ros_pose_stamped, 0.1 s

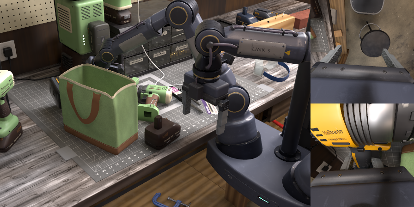R 341 -714 85, 22 -54 -81, 35 82 -45, 44. L 375 -49 280, 0 0 -100, 0 100 0, 110. Camera 1023 521 839, -56 -65 -52, -76 64 1
right_pose: {position: {x: 0.3411, y: -0.7139, z: 0.0848}, orientation: {x: 0.143, y: 0.941, z: -0.264, w: 0.155}}
right_gripper: {position: 0.0439}
left_pose: {position: {x: 0.3747, y: -0.0486, z: 0.2796}, orientation: {x: 0.000, y: -1.000, z: -0.001, w: 0.001}}
left_gripper: {position: 0.1100}

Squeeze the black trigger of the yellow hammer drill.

right_pose: {position: {x: 0.3401, y: -0.7122, z: 0.0913}, orientation: {x: 0.144, y: 0.942, z: -0.260, w: 0.154}}
right_gripper: {position: 0.0339}
left_pose: {position: {x: 0.3743, y: -0.0479, z: 0.2796}, orientation: {x: 0.000, y: -1.000, z: -0.001, w: 0.001}}
